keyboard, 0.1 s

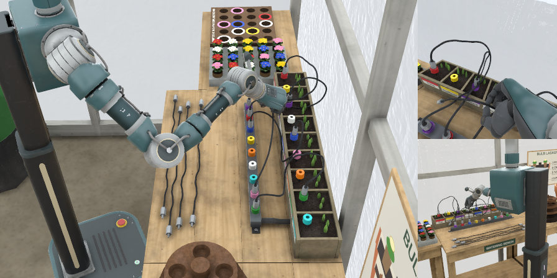R 176 1054 1324, 0 92 39, 100 0 -1, 0, tips 17 36 107, 19 53 109, 6 44 74, -10 40 66, -22 39 59. Base. Camera 1192, -2 67 74, 100 3 0

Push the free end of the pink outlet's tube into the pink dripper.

> a1 r11 s2
